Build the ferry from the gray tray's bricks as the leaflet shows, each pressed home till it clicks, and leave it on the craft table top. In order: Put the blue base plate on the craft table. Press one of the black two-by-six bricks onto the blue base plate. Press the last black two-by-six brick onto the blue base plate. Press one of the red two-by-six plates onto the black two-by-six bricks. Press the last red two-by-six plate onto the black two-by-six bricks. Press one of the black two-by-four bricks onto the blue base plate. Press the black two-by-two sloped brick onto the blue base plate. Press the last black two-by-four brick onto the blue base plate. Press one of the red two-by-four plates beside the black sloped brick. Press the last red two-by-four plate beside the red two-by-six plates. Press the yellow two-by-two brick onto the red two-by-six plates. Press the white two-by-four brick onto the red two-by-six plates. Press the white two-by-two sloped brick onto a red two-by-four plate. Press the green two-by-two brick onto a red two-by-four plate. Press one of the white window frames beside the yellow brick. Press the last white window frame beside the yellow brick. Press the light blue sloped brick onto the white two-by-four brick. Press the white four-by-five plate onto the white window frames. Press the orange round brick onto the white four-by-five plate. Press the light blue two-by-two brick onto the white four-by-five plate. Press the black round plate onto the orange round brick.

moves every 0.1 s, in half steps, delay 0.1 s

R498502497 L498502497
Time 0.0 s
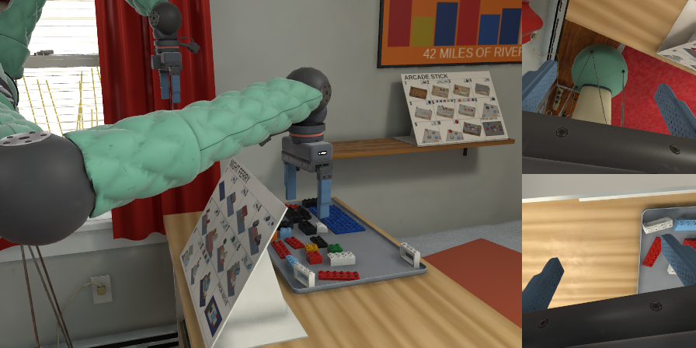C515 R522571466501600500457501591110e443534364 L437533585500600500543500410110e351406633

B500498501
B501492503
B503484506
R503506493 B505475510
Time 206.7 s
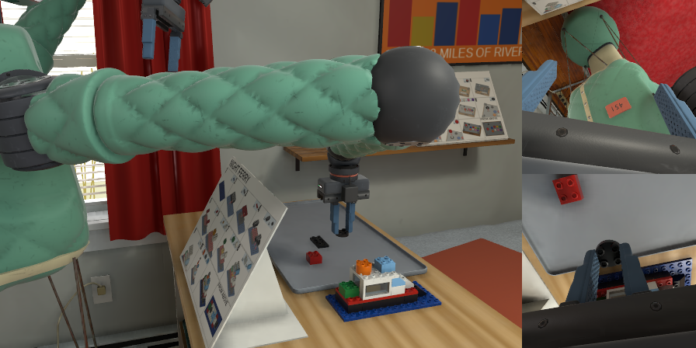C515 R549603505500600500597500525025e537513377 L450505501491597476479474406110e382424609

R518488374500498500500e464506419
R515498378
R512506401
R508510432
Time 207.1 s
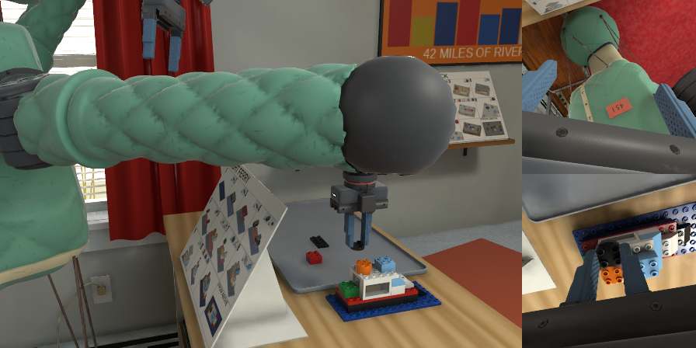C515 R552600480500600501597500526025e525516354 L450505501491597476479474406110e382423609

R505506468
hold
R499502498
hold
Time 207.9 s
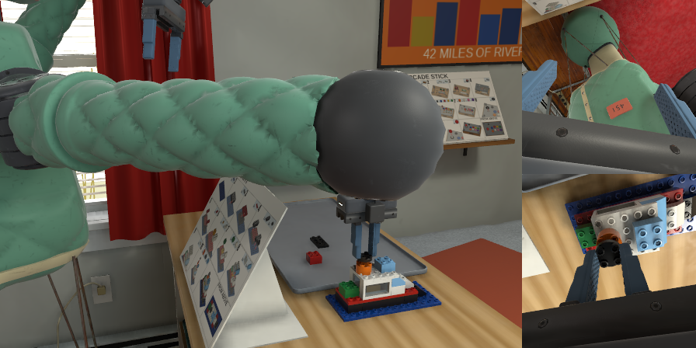C515 R553601474500600500597500526025e523517351 L450505501491597476479474406110e382423609

hold
hold
hold
hold
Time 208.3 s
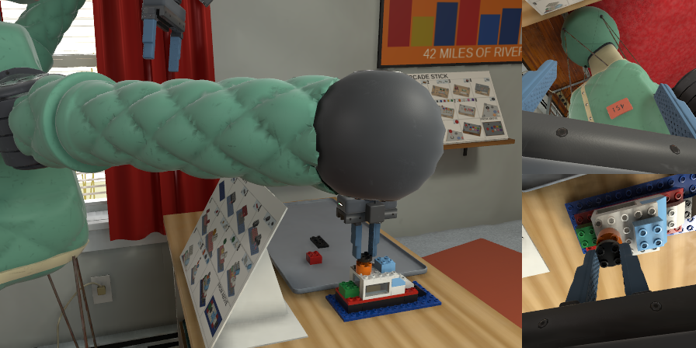C515 R553601474500600500597500526025e523517351 L450505501491597476479474406110e382423609

R499506498
R498512501
R500512500
R501512497
R501512497
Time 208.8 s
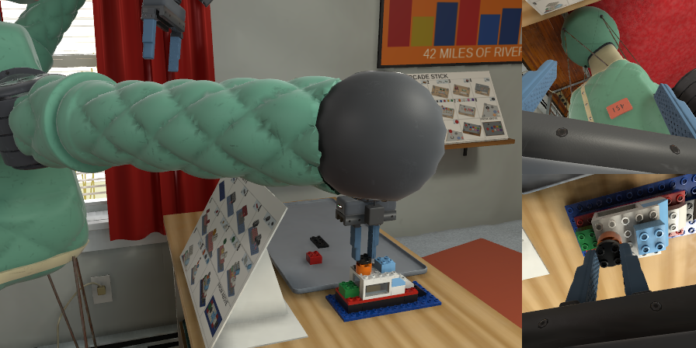C515 R553603475500600500597500526025e524517352 L450505501491597476479474406110e382423609

R499512496
R499516496
R499520496
hold
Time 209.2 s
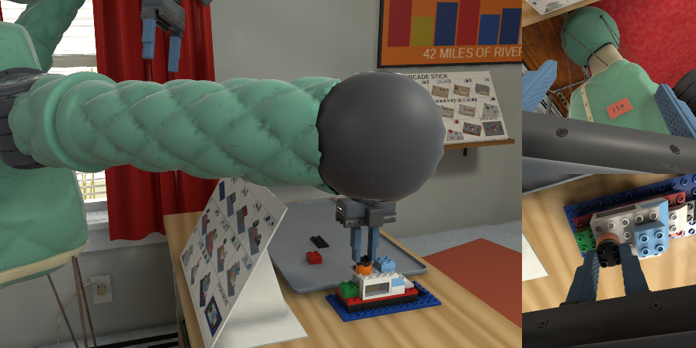C515 R553604475500600500597500526025e524518352 L450505501491597476479474406110e382423609

hold
R499508496
R499502496
R499500496
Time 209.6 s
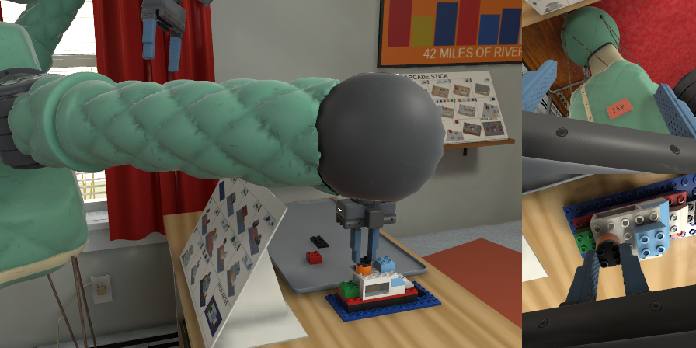C515 R553604475500600500597500526025e524518352 L450505501491597476479474406110e383423609

hold
hold
R499500496500500500510
R501500497500500500509
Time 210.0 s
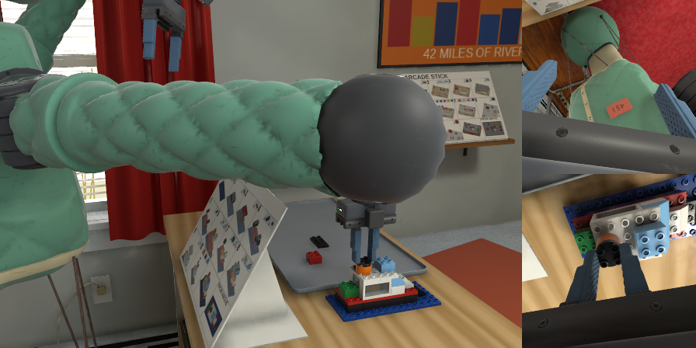C515 R553604475500600500597500526025e524518352 L450505501491597476479474406110e382423609

R501500497
hold
R499500496
R499488496
R499472498e521482536
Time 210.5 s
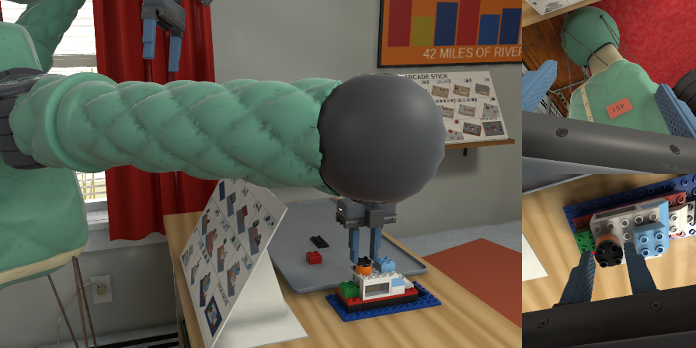C515 R553604475500600500597500526034e524518351 L450505501491597476479474406110e382423609

R499448498e519476533
R498430497500500500540e516474528
R499414496500500500540
R499410496500500500540
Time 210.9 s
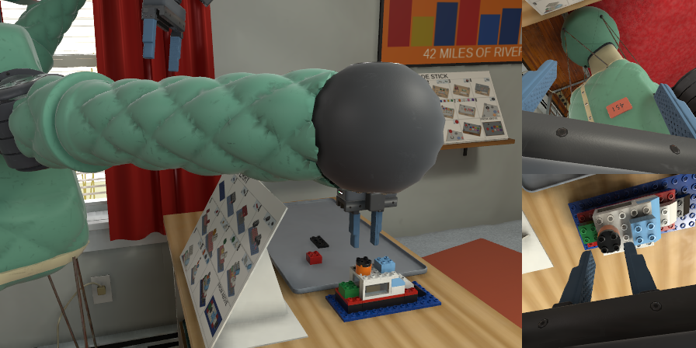C515 R553591475500600500597500526049e522514350 L450505501491597476479474406110e382424609

R501416497500500500540
R501434497500500500533
R501464497
R499488496
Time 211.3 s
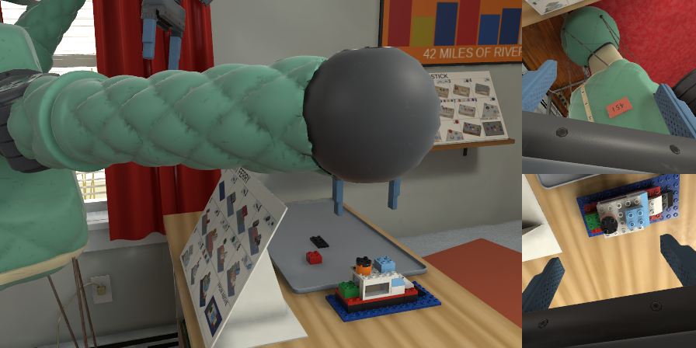C515 R553575475500600500597499526110e521511348 L450505501491597476479474406110e382424609

hold
hold
hold
hold
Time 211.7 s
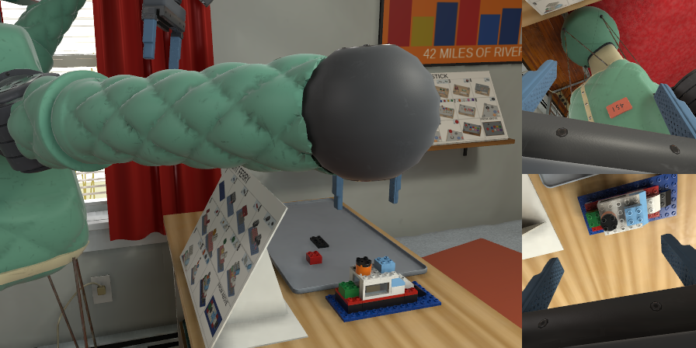C515 R553574475500600500597500526110e521511348 L450505501491597476479474406110e382424609

hold
hold
hold
hold
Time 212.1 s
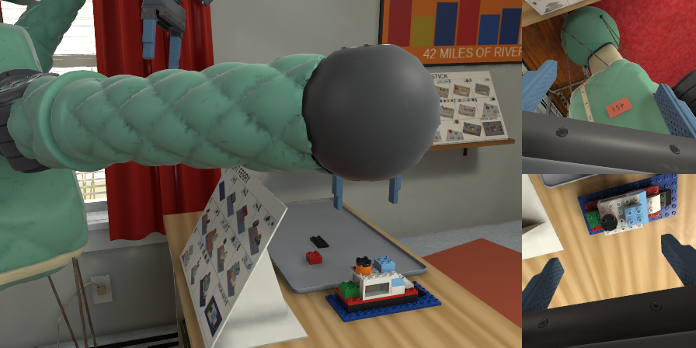C515 R553574475500600500597500526110e521511348 L450505501491597476479474406110e382424609

hold
hold
hold
hold
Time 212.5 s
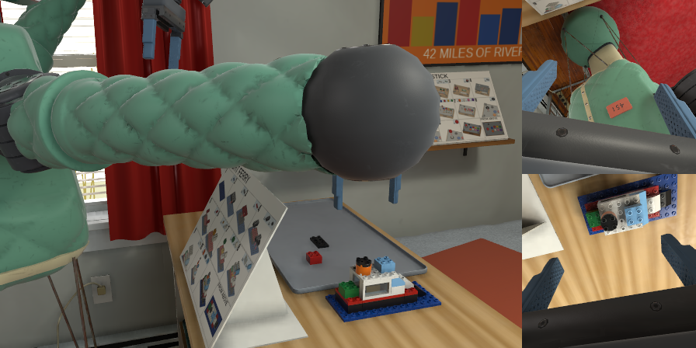C515 R553574475500600500597500526110e521511348 L450505501491597476479474406110e382424609

done
